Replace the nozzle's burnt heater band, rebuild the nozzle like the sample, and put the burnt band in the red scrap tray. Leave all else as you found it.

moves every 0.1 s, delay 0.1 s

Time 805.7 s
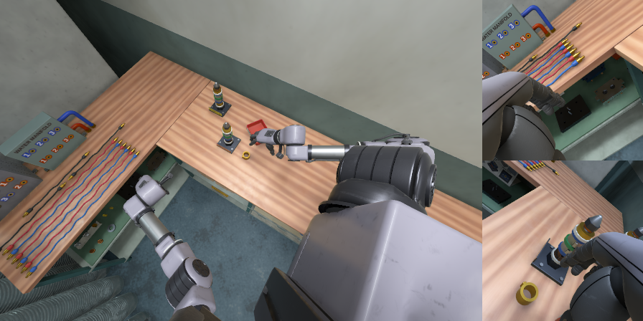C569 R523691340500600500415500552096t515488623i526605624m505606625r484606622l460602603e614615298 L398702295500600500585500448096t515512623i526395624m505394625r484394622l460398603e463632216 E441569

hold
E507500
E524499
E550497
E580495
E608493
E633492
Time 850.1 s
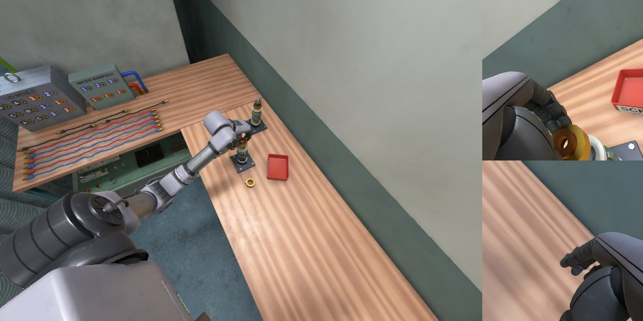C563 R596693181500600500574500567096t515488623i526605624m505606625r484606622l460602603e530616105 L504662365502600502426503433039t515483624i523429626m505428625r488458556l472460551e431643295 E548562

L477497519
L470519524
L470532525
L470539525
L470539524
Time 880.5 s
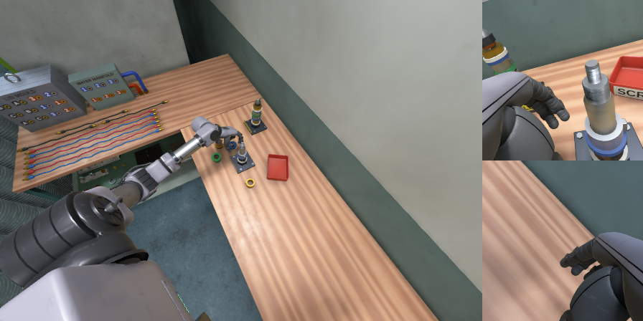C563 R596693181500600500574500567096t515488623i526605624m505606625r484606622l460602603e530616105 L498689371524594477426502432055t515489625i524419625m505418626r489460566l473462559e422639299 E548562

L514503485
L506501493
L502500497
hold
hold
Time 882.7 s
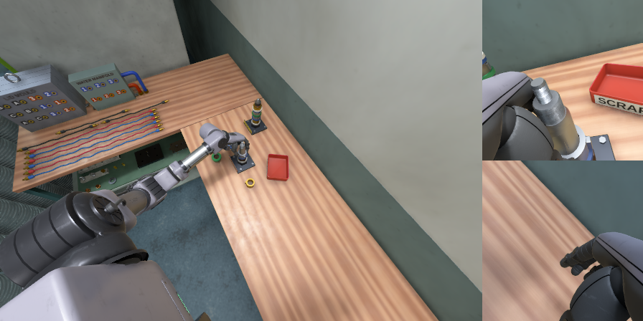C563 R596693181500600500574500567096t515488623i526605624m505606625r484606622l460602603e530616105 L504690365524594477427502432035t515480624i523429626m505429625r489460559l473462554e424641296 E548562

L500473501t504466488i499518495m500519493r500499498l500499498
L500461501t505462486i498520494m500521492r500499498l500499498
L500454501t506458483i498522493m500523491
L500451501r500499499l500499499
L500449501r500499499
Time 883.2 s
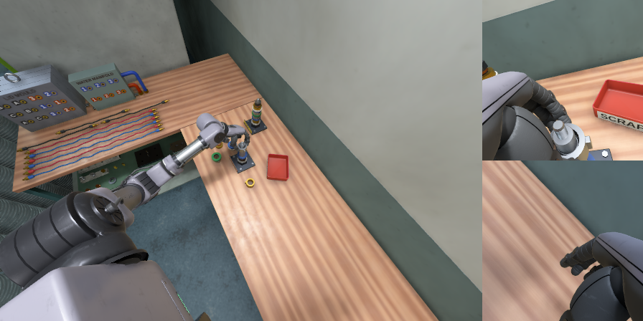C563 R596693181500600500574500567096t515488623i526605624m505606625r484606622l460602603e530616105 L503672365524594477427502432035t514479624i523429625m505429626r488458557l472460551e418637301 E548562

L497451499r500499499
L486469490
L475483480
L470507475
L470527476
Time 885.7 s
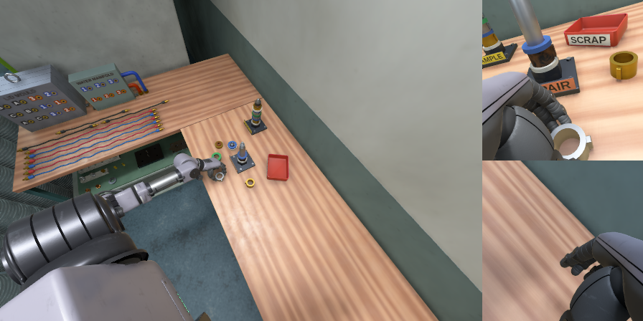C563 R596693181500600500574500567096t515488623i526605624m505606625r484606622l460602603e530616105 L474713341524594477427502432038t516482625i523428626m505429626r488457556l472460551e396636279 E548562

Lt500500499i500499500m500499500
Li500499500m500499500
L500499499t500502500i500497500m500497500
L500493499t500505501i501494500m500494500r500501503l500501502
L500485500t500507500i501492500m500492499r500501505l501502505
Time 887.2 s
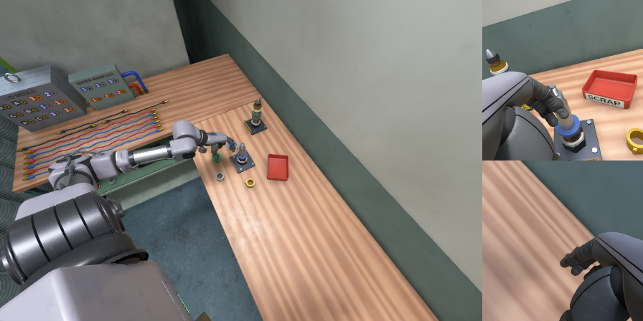C563 R596693181500600500574500567096t515488623i526605624m505606625r484606622l460602603e530616105 L487666352524594477427502432062t515492624i524415626m505414626r489460566l473462559e388614304 E548562

L538481530
L540497532
L531521522
L517541511
L506554504
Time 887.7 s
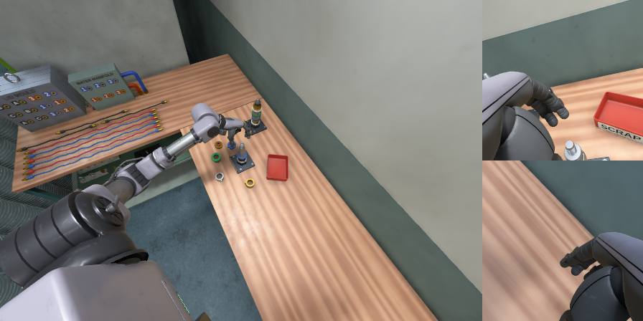C563 R593696179500600500574500567096t515488623i526605624m505606625r484606622l460602603e526619102 L500670363524594476426502433062t515492624i524415626m505414626r489460566l473462559e410636302 E548562

L501555501
L499552500
L499544499
L499532500
L499520500
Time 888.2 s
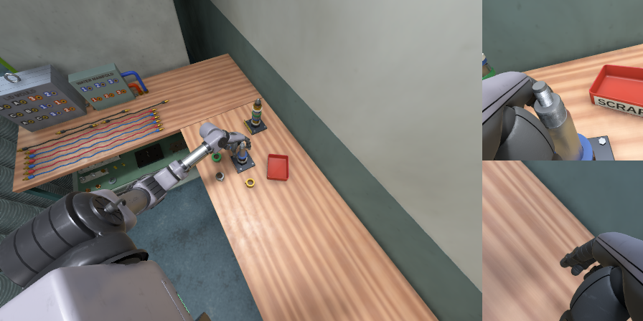C563 R596693181500600500574500567096t515488623i526605624m505606625r484606622l460602603e530616105 L504692365524594476426502432062t515492624i524415626m505414626r489460566l473462559e425641296 E548562

L499509500
hold
hold
hold
L500501500t500496500i500503500m500504500
L500502500t500494500i500505500m500505500
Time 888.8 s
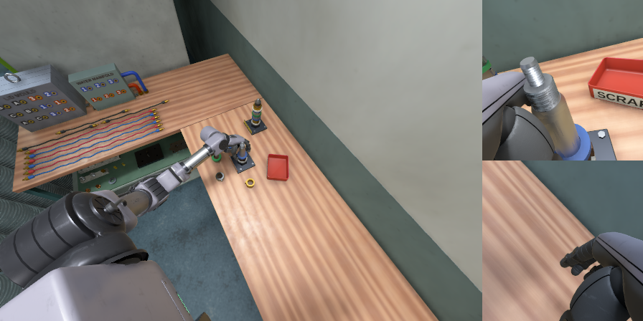C563 R596693181500600500574500567096t515488623i526605624m505606625r484606622l460602603e530616105 L504696365524594477426502432060t515491624i524416626m505415626r489460566l473462559e426642295 E548562

Lm500505500
Lt500495500i500505500m500505500
Lt499496500i500505500m500505500
Lt499496500i500505500m500506500
Lt500501500i500505500m500506500
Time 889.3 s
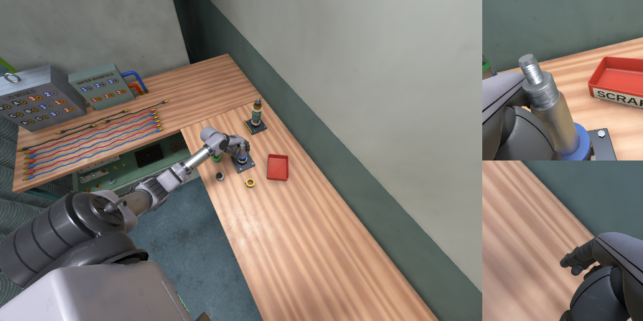C563 R596693181500600500574500567096t515488623i526605624m505606625r484606622l460602603e530616105 L504696365524594477427502432046t515484624i523423626m505424626r489460566l473462559e427642295 E548562

Li500500499m500506500
Lt501493499i500503499m500503498r500500499
L500501500t501483498i500506499m500505498r500500497l500500498
Lt501477496i499510499m500507497
Lt501479496m500508498r500500497l500500497
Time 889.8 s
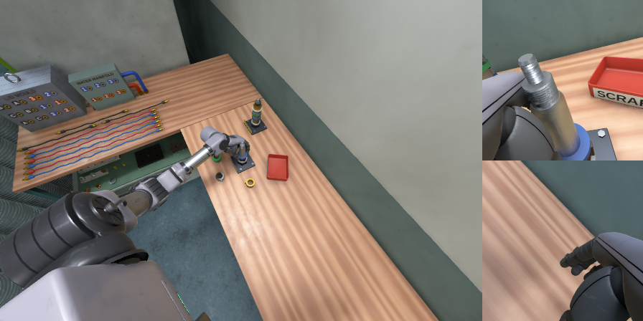C563 R596693181500600500574500567096t515488623i526605624m505606625r484606622l460602603e530616105 L504696365524594477427502432043t515483624i523424625m505426625r489460564l473462558e427642295 E548562

Lt501479496i499511498m500510497r500500497
Ll500500498
L500499500r500500497l500500498
L500494500
L500486500r500499497l500499498
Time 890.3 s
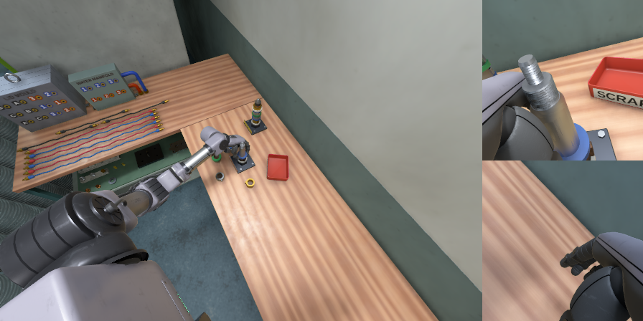C563 R596693181500600500574500567096t515488623i526605624m505606625r484606622l460602603e530616105 L504696365524594477427502432043t514483624i523424625m505426625r489460560l473462555e427642295 E548562

L500473501
L500463501r500499498l500499498
L500456501
L500452501r500499499l500499498
L500451500
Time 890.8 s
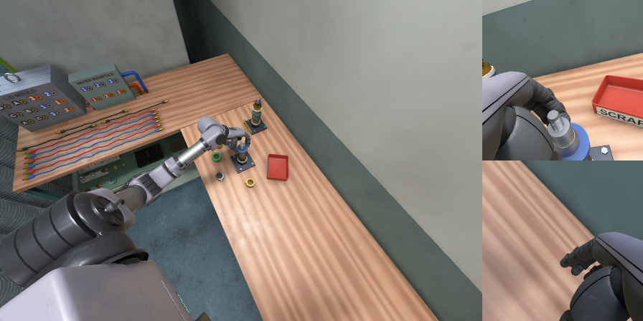C563 R596693181500600500574500567096t515488623i526605624m505606625r484606622l460602603e530616105 L504676365524594477427503432043t514483624i523425625m505426625r488458557l472461552e420638299 E548562

L498454499
L488461491
L476474482
L469500475
L468523473
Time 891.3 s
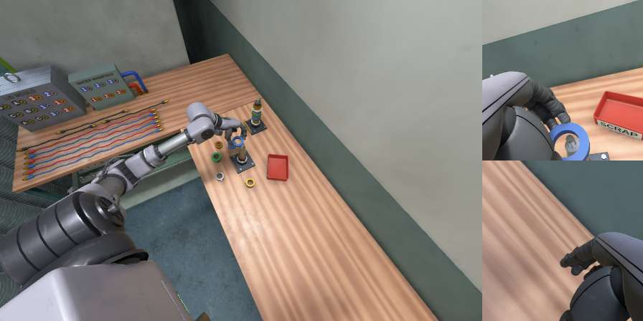C563 R596693181500600500574500567096t515488623i526605624m505606625r484606622l460602603e530616104 L495661359524594478427502432043t514483624i523425625m505426625r488458556l472460551e400624304 E548562

L471538476
L473543478
L474545480
L475544480
L476542481
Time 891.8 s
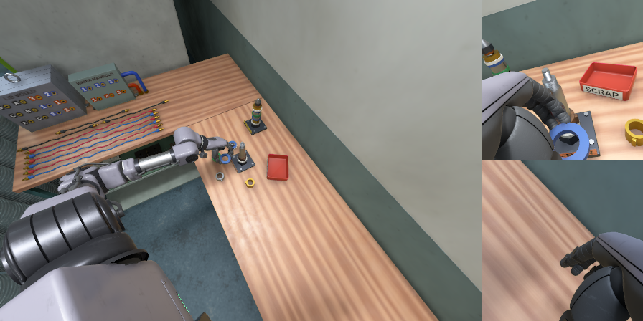C563 R596693181500600500574500567096t515488623i526605624m505606625r484606622l460602603e530616105 L481683347524594477427503432043t514483624i523425625m505426625r488458556l472460551e387622293 E548562

L479538483
L485526489
L491516493
L496507497
hold
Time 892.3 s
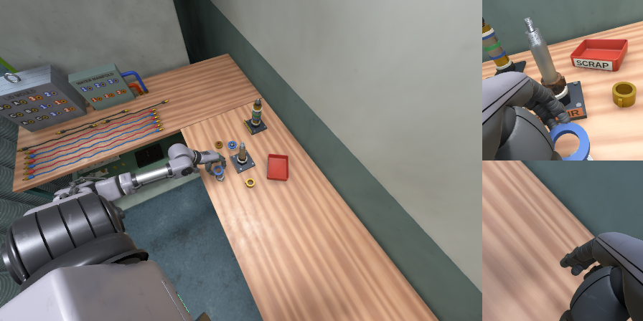C563 R596693181500600500574500567096t515488623i526605624m505606625r484606622l460602603e530616105 L474695341525594477426503432043t514483624i523425625m505426625r488458556l472460551e386625285 E548562

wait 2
L500506500
L500514500
L501525500t503479496m500509498r500499499
L501531500
L501527500
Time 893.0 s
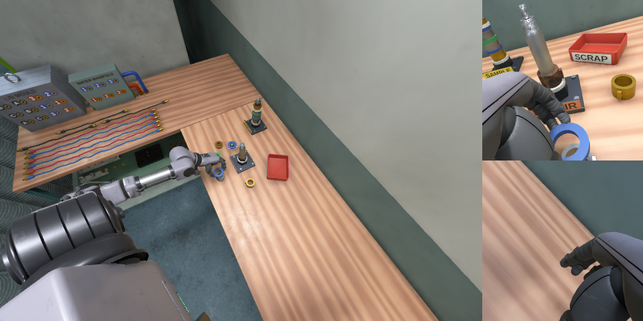C563 R596693181500600500574500567096t515488623i526605624m505606625r484606622l460602603e530616105 L474703342524594477426502432043t514483624i523425625m505426625r488457556l472460551e392632281 E548562

L500517500
L500507501
L500502500
hold
hold
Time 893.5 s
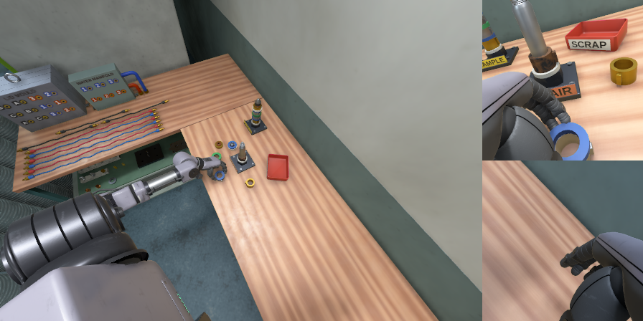C563 R596693181500600500574500567096t515488623i526605624m505606625r484606622l460602603e530616105 L474710341524594477426502432043t515483624i523425625m505426625r488457556l472460551e395634280 E548562

L500500500t502484497i499508499m500507498
L500501500t501495500i500503500m500502500
Lt500501500i500499500m500499500
L500500500
L499494500i500499500m500499500
L500485500t500501500i500499500m500499500
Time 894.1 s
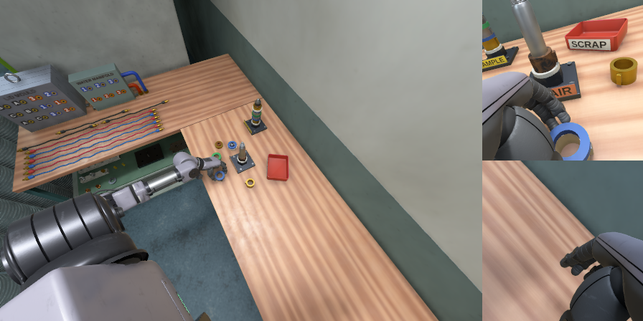C563 R596693181500600500574500567096t515488623i526605624m505606625r484606622l460602603e530616105 L474709341524594477427502432046t515485624i523423625m505424625r488457556l472460551e394634280 E548562

L502472502t500503500i500497500m500497500
L505461504t500504500i500496500m500494500r500501502l500501502
L509454508t500502500i500497500m500495500r500502506l500501504
L514451511r500503506l500501504
L517450513r500502507l500501505
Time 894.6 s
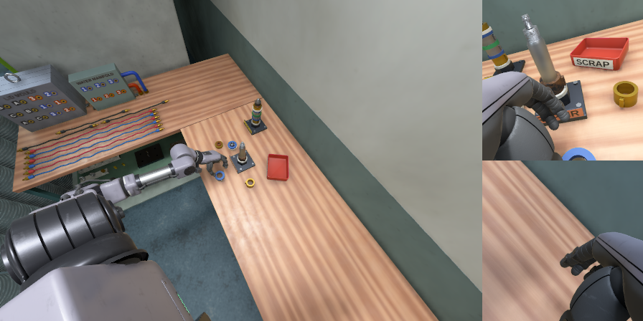C563 R596693181500600500574500567096t515488623i526605624m505606625r484606622l460602603e530616105 L476694343524594477427503432054t515488624i524419625m505419626r488458558l473461553e387626286 E548562

L517450514r500501505l500501504
L518451515l500501503
L521454517
L528463523r500500501l500500501
L534475529
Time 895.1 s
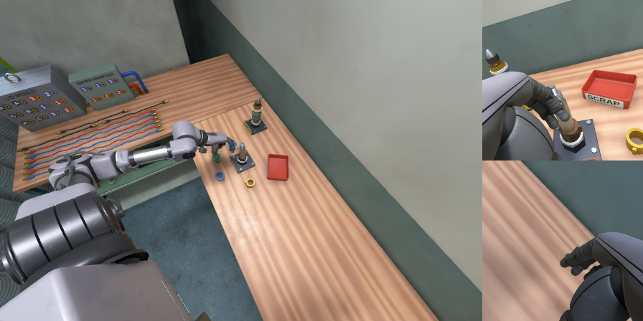C563 R596693181500600500574500567096t515488623i526605624m505606625r484606622l460602603e530616105 L487665352524594477427502432054t515488624i524419625m505418626r489460565l473462559e390615304 E548562

L539491530
L538507529
L527529519
L512547508
L500556500501500501500
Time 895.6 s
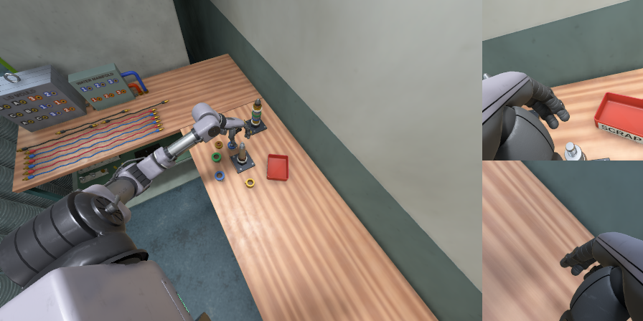C563 R596693181500600500574500567096t515488623i526605624m505606625r484606622l460602603e530616105 L504666365525594476426502433054t515488624i524419625m505418626r489460566l473462559e416634303 E548562

L498556499
L499552500
L500545500
L499532500
L499519500
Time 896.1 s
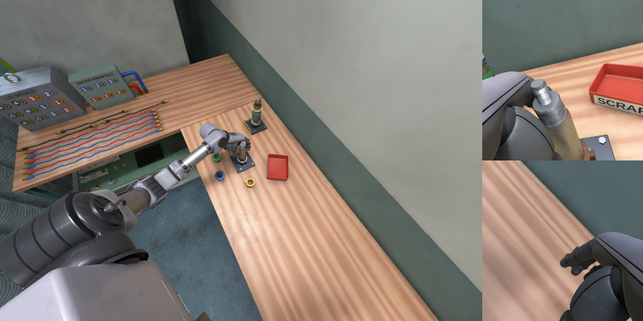C563 R596693181500600500574500567096t515488623i526605624m505606625r484606622l460602603e530616105 L504695365524594477426502433054t515488624i524419625m505418626r489460566l473462559e427642295 E548562

L500508500
L500503500
hold
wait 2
L500501500t500498500i500502500m500502500
L500502501t500495500i500505500m500505500
